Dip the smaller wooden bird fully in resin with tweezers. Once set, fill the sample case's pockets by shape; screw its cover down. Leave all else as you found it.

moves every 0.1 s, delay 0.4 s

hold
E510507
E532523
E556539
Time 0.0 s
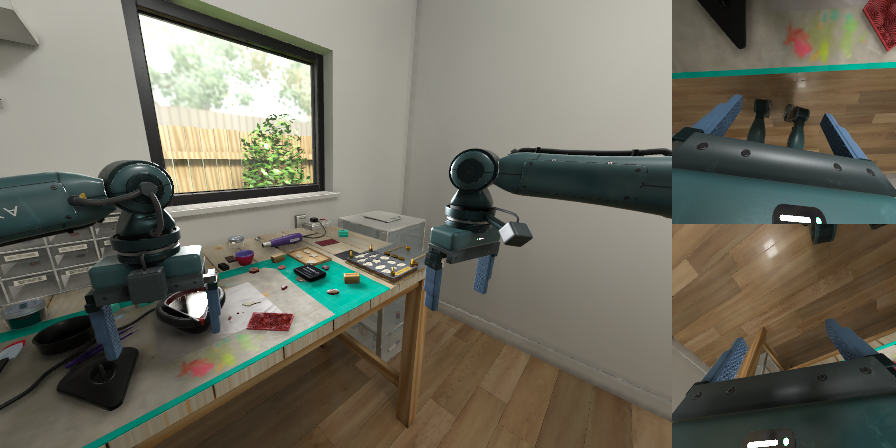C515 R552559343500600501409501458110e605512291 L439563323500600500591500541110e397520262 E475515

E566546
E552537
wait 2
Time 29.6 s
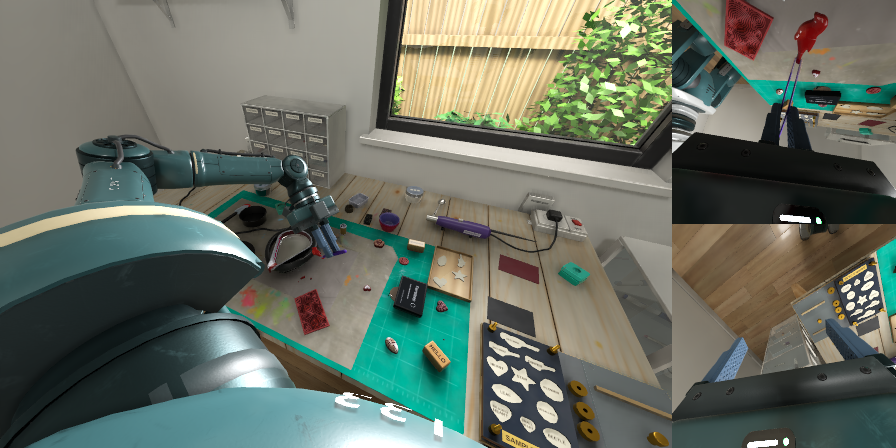C540 R625549220501600500429501570110e595503152 L500607348546571447575500566011e416546336 E545540

L500524500
L500516500
L499512500
hold
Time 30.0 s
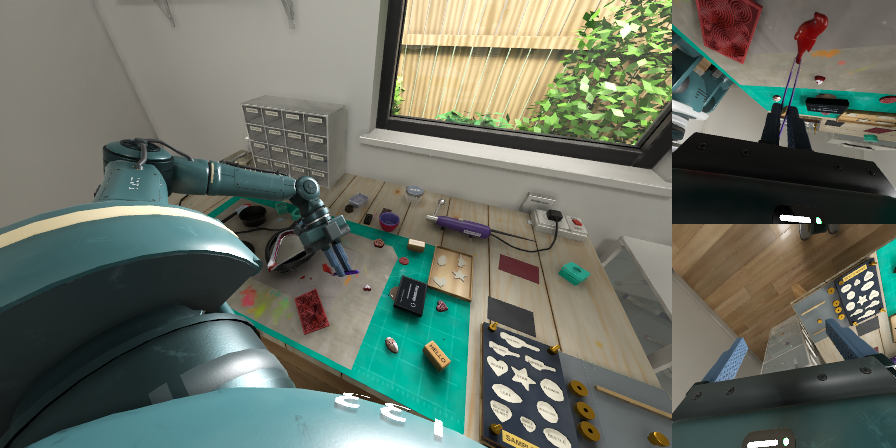C540 R625549220501600500429501570110e595502152 L505619343546571447575501566011e420548339 E545540

L500502500500500500506
hold
L500499500
L499492501500500500497
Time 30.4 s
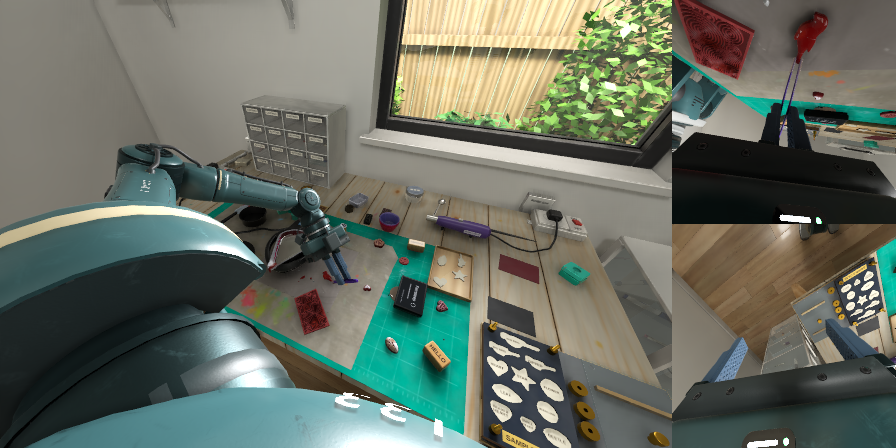C540 R625549220501600500429501570110e595502152 L505625343547571447575500566011e423550340 E545540

L498483504
L494482512
L489485520
L488490521
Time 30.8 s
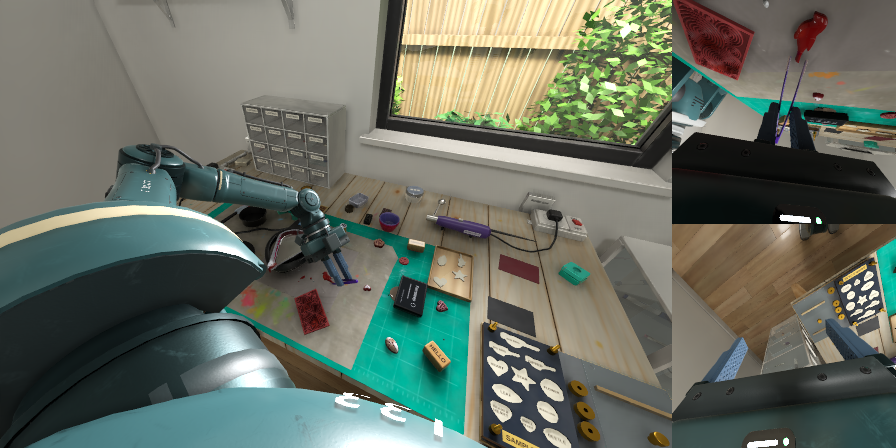C540 R625549220501600500429501570110e595502152 L505625343547571447575500566016e423550340 E545540

L491493518
L495496510500500500503
hold
hold
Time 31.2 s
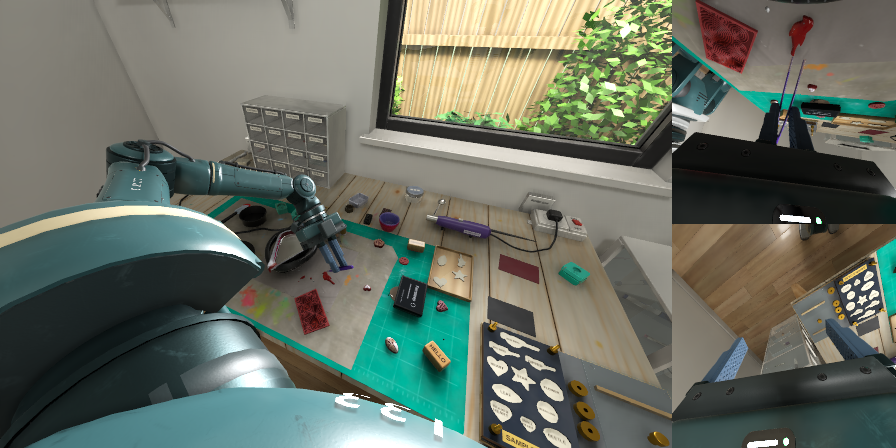C540 R625549220501600500429501570110e595502152 L502618349547571447575500566015e421548339 E545540

L500500501500500500497
hold
L500500500
hold
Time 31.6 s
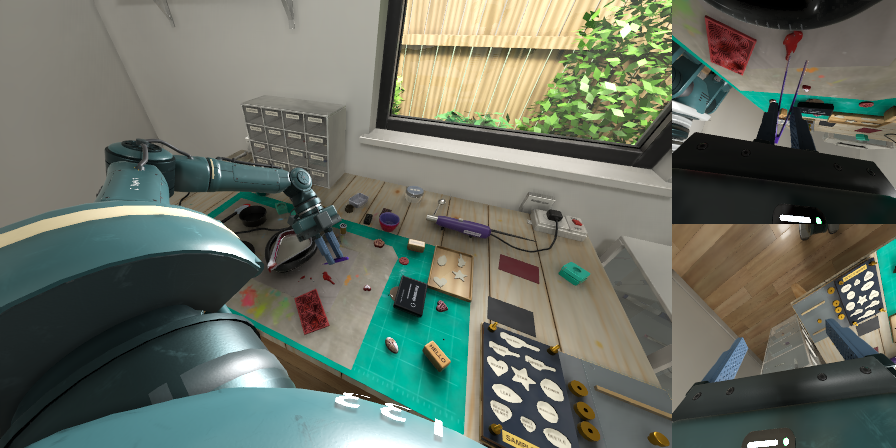C540 R625549220501600500429501570110e595502152 L500616353547571447575500566018e421548339 E545540

hold
hold
hold
L500489500
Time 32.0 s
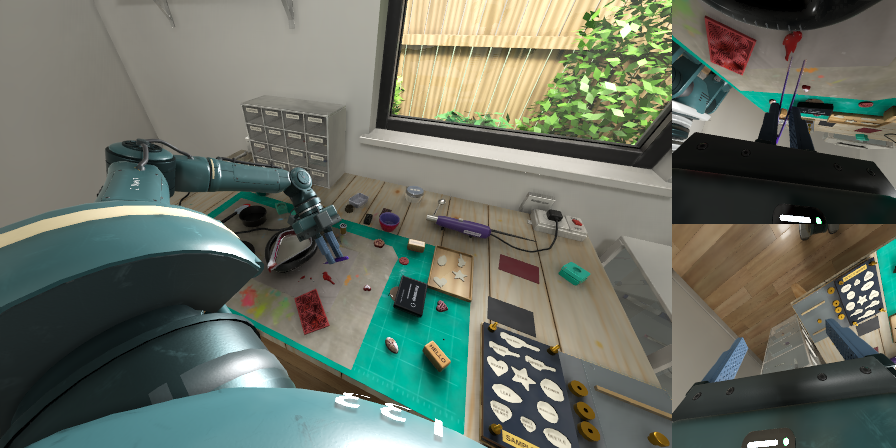C540 R625549220501600500429501570110e595502152 L500616353547571447575500566016e421548339 E545540

L499479500501501500500
L495474502502505501500
L489477503503510501500
L480488506506519502500
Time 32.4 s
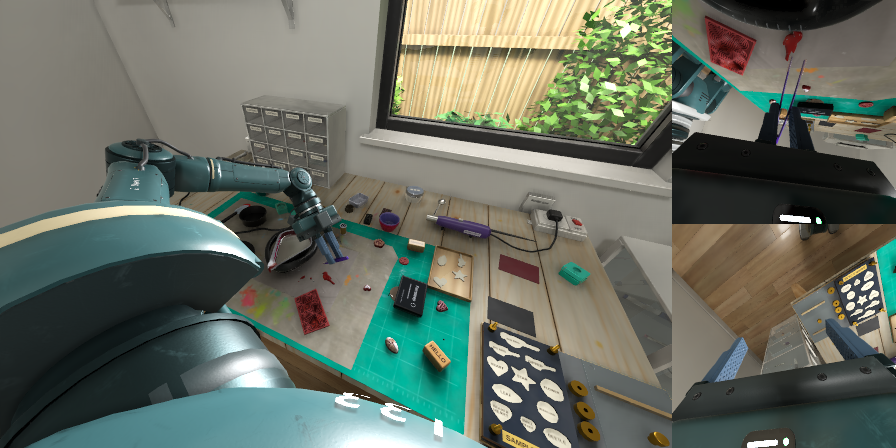C540 R625549220501600500429501570110e595502152 L500616353547571447575500566016e421548339 E545540

L471498508508526503500
L468503509509529504500
L467505510510531504500
L467505512510531503500e503495503
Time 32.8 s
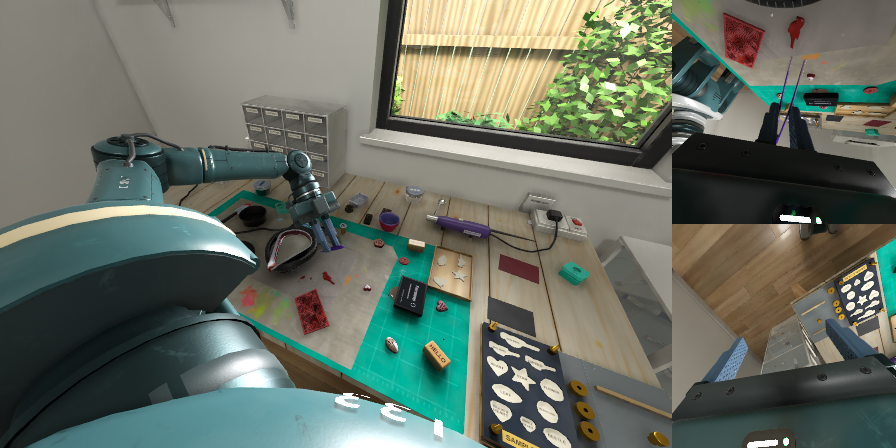C540 R625549220501600500429501570110e595502152 L496606354540574445582498558016e419546338 E545540

L466505514510531501500
L465505517510530499500
L463506519510530498500
L462506521510530496500
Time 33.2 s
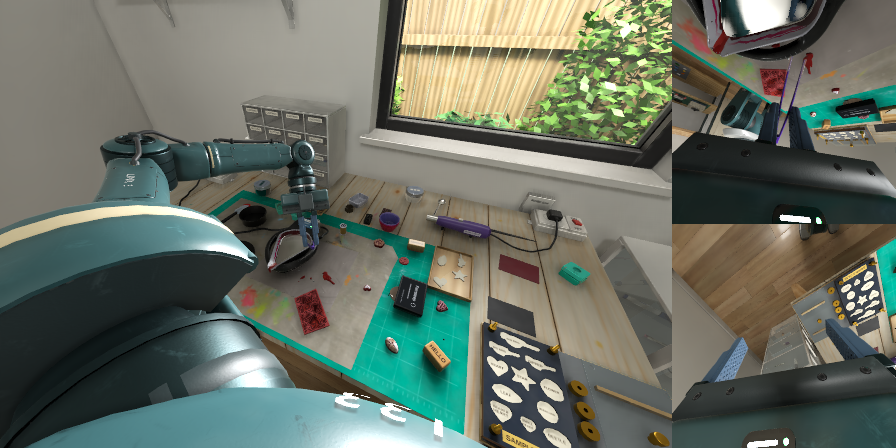C540 R625549220501600500429501570110e595502152 L482608358510583446599498516016e422546340 E545540

L463506522510531495500
L464506523510531495500
L465506524509531495500
L467507527508530493500
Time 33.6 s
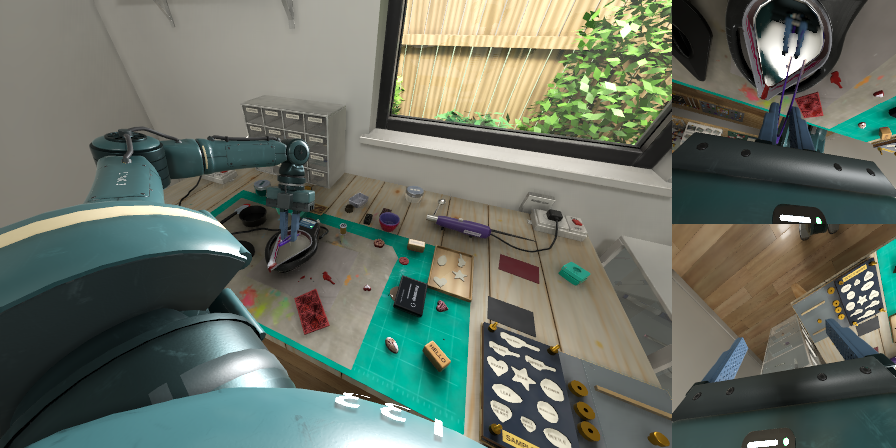C540 R625549220501600500429501570110e595502152 L467610366490591460596498471016e420544339 E545540

L468507531506531491500
L470506532505531490500
L471507533505530489500
L471508532505530489500
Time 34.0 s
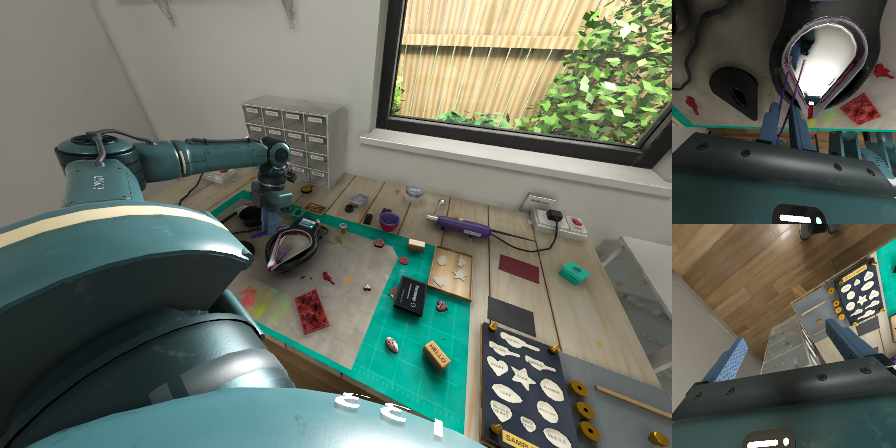C540 R625549220501600500429501570110e595502152 L451612377483597481572499431016e413544334 E545540

L474511529504528490500
L482520521503520493500
L491530512502512496500
L496534504
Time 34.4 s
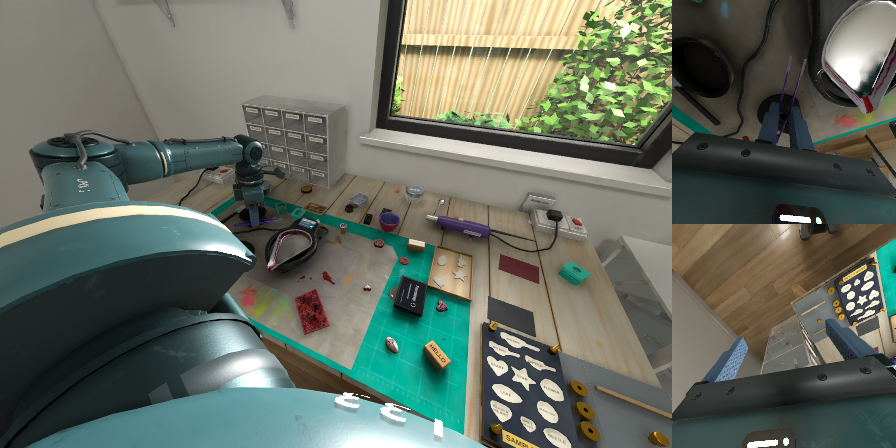C540 R625549220501600500429501570110e595502152 L438615391492600495534498406016e408543330 E545540

L499533500
L500525499
L500516500
L500512500
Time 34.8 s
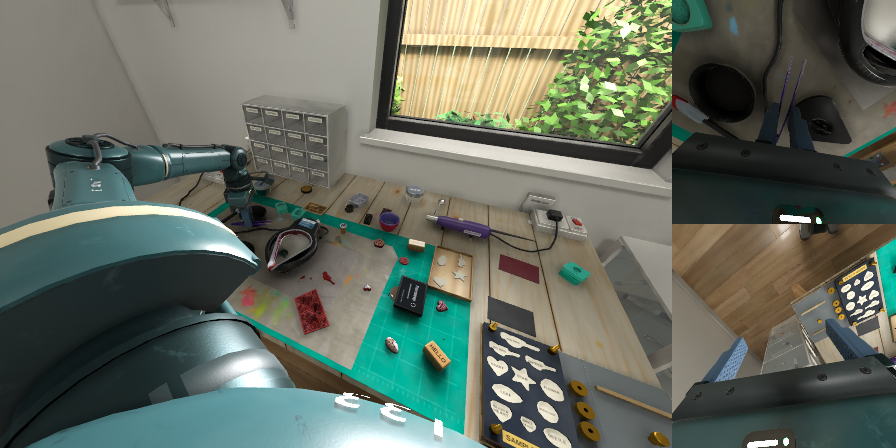C540 R625549220501600500429501570110e595502152 L431625399500600500508500400016e410544332 E545540

L501510500500500500511
L500505500
L500501500
hold
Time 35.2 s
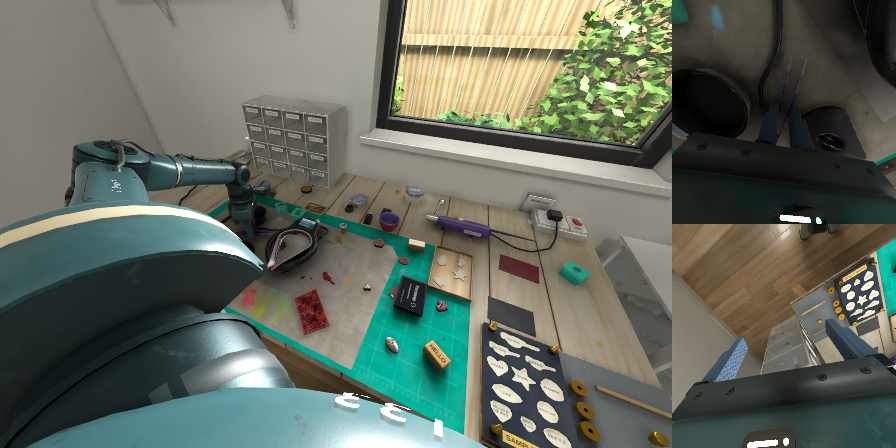C540 R625549220501600500429501570110e595502152 L431635399500600500508500400016e413546334 E545540

hold
hold
L500499500
L500493500
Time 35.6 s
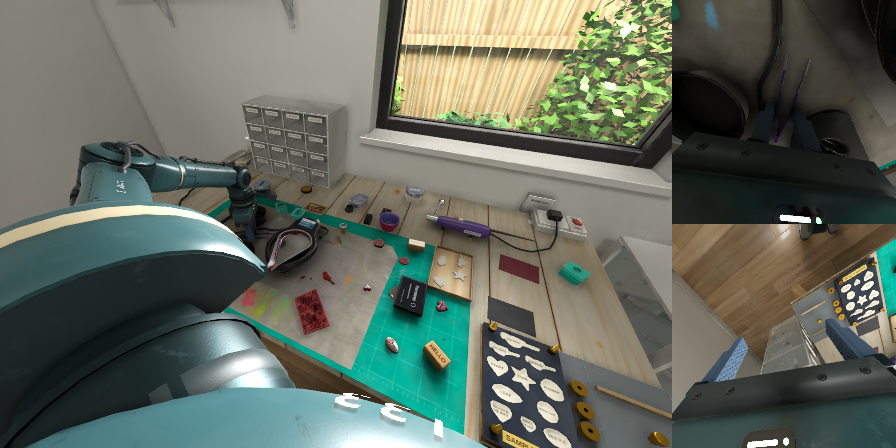C540 R625549220501600500429501570110e595502152 L431637399500600500508500400027e414547335 E545540

L500484500
L500475500
L500468500
L500467500
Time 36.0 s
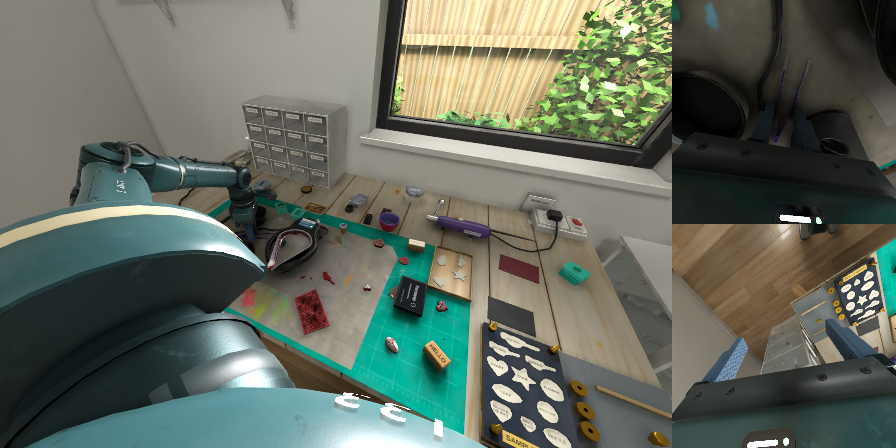C540 R625549220501600500429501570110e595502152 L431637399500600500508500400027e414547335 E545540

L500469500
L500477500
L500485500
L500493500
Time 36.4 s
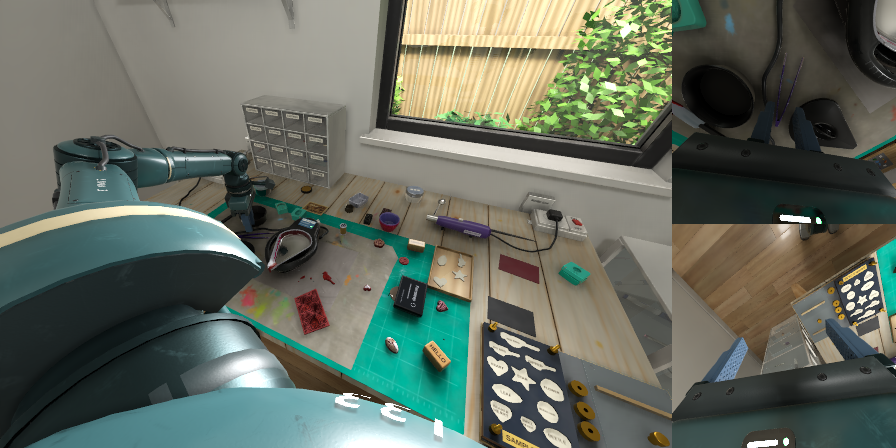C540 R625549220501600500429501570110e595502152 L431625399500600500508500400027e411545332 E545540

hold
hold
hold
L500500500
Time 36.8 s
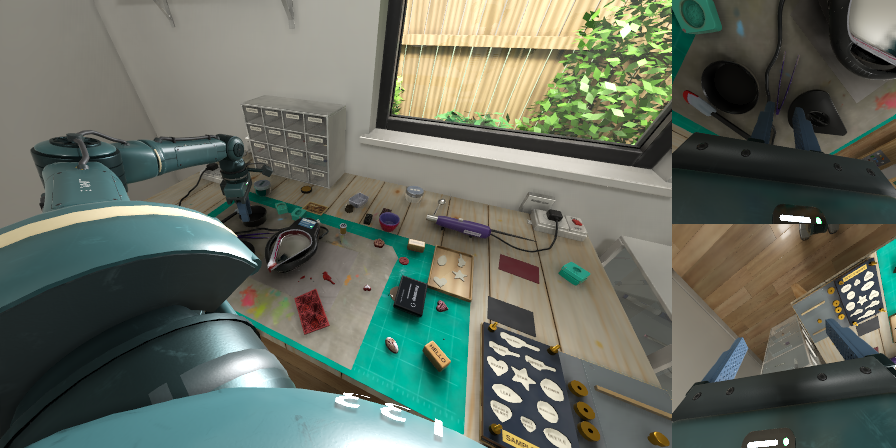C540 R625549220501600500429501570110e595502152 L431616399500600500508500400027e408543330 E545540

E491500
E468500
E435500
E407500
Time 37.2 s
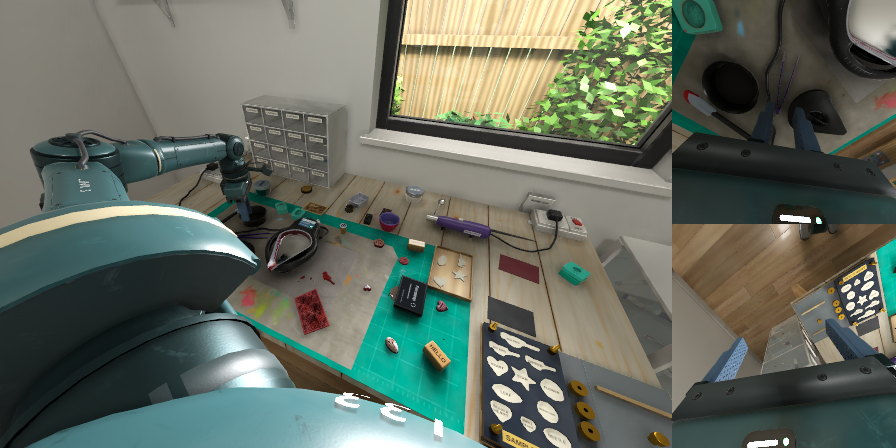C540 R625549220501600500429501570110e595502152 L431616399500600500508500400027e408543330 E545540

E395500
E403500
E430500
hold
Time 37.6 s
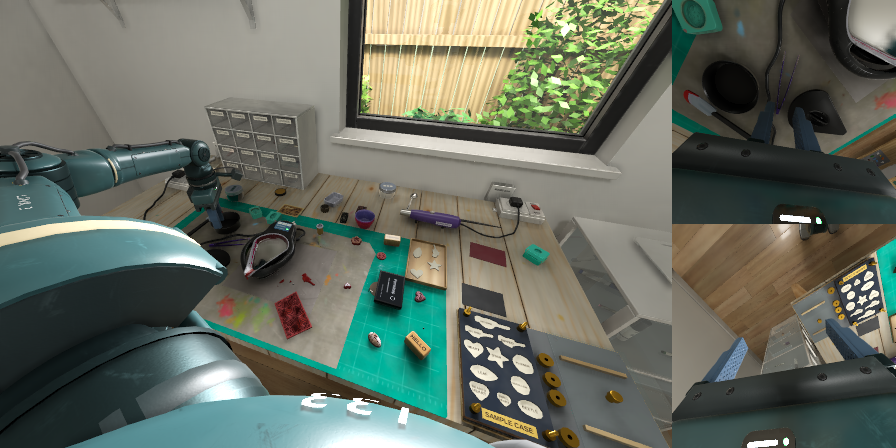C540 R625549241501600500418501558110e606502169 L404616386500600500524500403027e393543314 E535540

hold
hold
hold
hold
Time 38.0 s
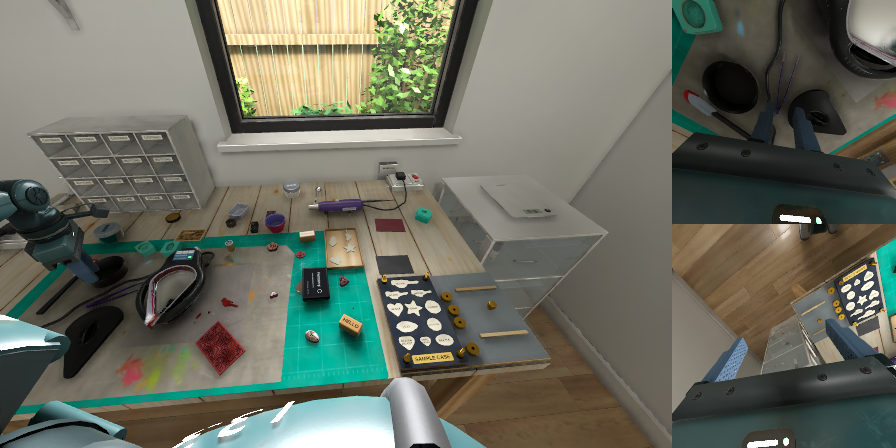C540 R611549288501600500403501523110e621502214 L352616339500600500559500419027e369543268 E513540

hold
hold
hold
R501501501501500500500
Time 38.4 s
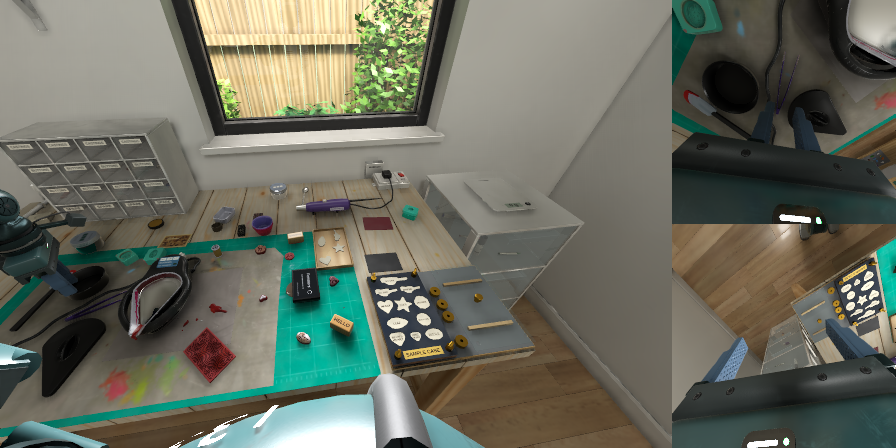C540 R609549291501600500402501520110e622502218 L349616334500600500562500421027e368543264 E511540

R503502502502499499500
R505504502503498498500e500500496
R506506503504498497500e499499494
R507507504505497496500e500501493
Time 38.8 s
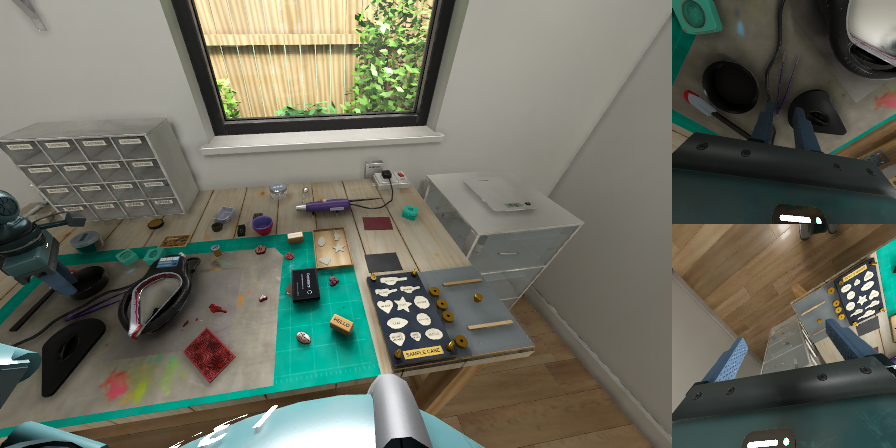C540 R609549291501600500402501520110e622502218 L349616334500600500562500421027e368543264 E511540

R509508505506496496500e500502492
R511509506507495495500e501503491
R512510507509494494500e501504489
R511511508510493494500e501504488
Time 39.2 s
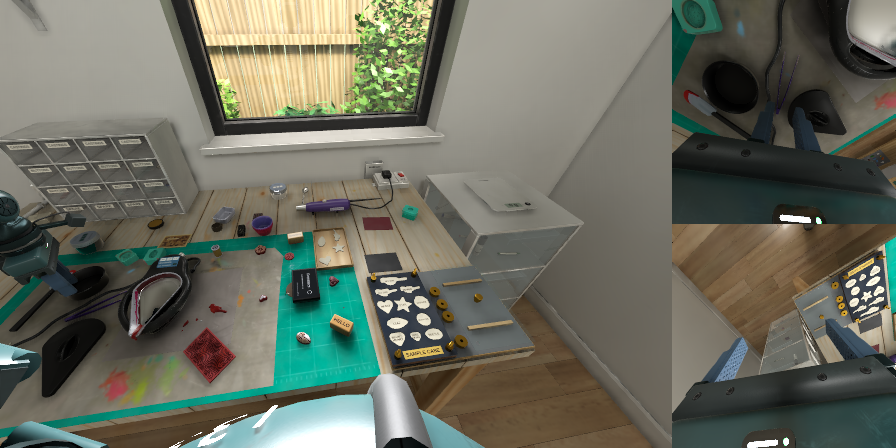C540 R611551293504600506402503517110e622503217 L349616334500600500562500421027e368543264 E511540

R511512509510492493500e501505488
R510512510511490493500e501506487
R507512510512488492500e501508486
R504511511513486492500e501509485
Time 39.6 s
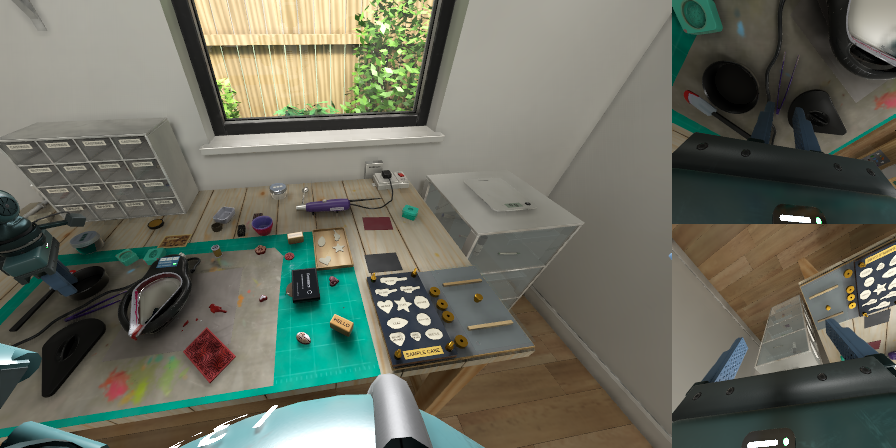C540 R616555296511598518401509510110e622504213 L349616334500600500562500421027e368543264 E511540

R500511511513484492500e501510485
R496510512514483491500e501510485
R490507514515481491500e502512485
R485503515517479490500e502514486
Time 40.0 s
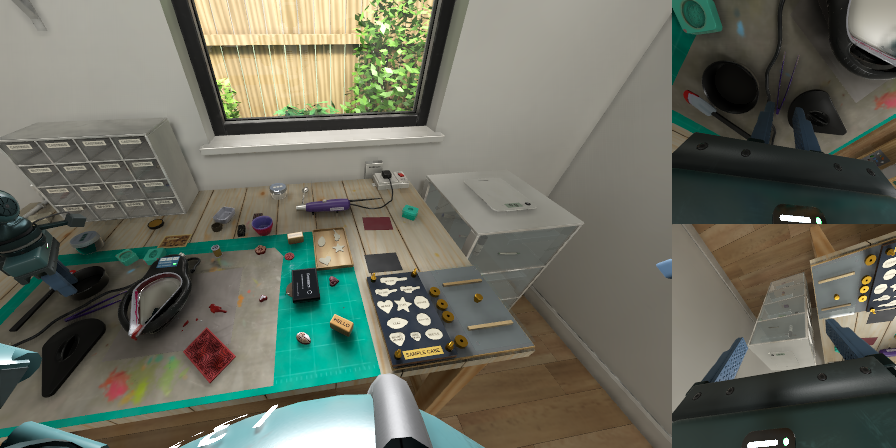C540 R620561300517592536402520496110e622507207 L349616334500600500562500421027e368543264 E511540

R481496518521477489500e501515485
R478485520525476487500e500514486
R476473521528475485500e501516487
R475464519529476484500e501515490
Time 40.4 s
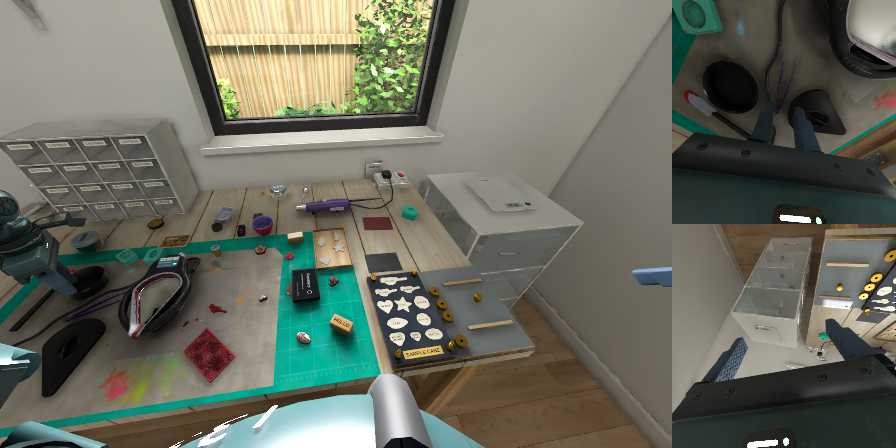C540 R617564306515579560410536476110e623511201 L349616334500600500562500421027e368543264 E511540

R476458514529477483500e501516490
R475456508528477482500e501515491
R474459501527478482500e500512493
R472464494525477481500e500512493
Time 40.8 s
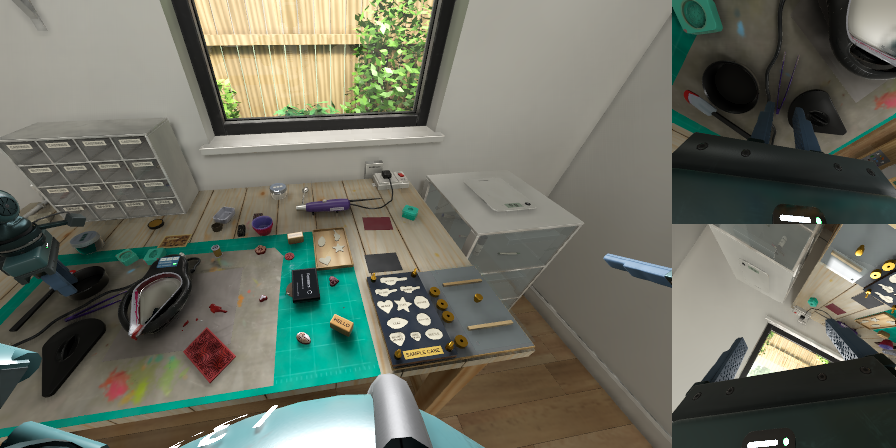C540 R608556315502548588432565466110e624518195 L349616334500600500562500421027e368543264 E511540

R468471487523475477500e500514494
R468480483520475476500e501513496
R469493479516476476500e501513497
R471505475513476476500e501515497
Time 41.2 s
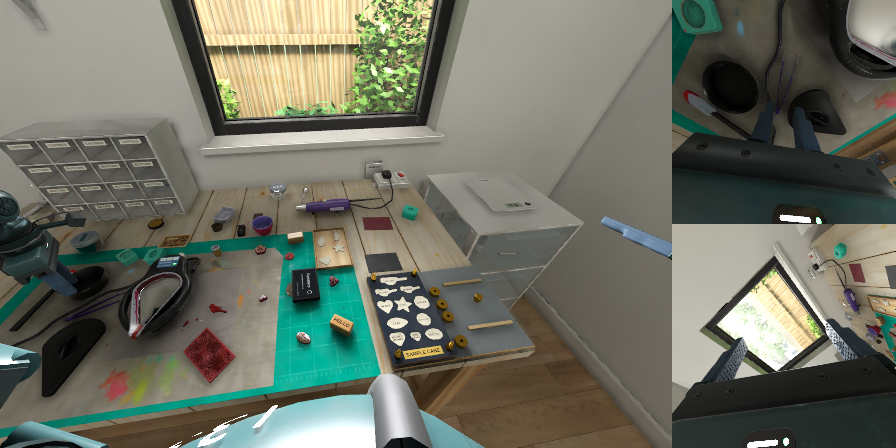C540 R597538317479513597462590480110e624524191 L349616334500600500562500421027e368543264 E511540

R474516472509476475500e501514497
R479525472505477474500e501510499
R486533472503479473500e501512500
R493540473501480472500e501511500
